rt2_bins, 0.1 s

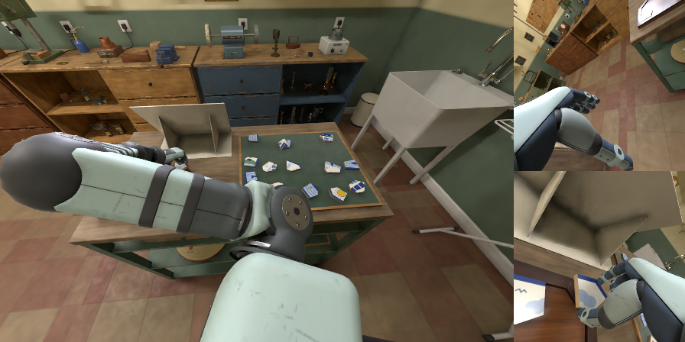R 470 -417 71, -3 -10 -99, -30 -95 11, 27, tips 12 12 104, 13 66 105, 5 38 52, -9 36 46. L 424 377 274, 1 0 -100, -87 50 -1, 81, tips 13 10 103, 18 -89 104, 3 -90 105, -11 -90 102. Base. Head -75 50. Camera 72 -73 567, 17 -62 -77, -96 -26 0

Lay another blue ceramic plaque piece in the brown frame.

0 131 130 123 128 127 127 217 128 128 128 128 128 128 128 128 128 128 128 128 128 128 128 128 128 128 0 128 128 128 128 128 128 128 128 128 128 128 128 128 128 128 128 128
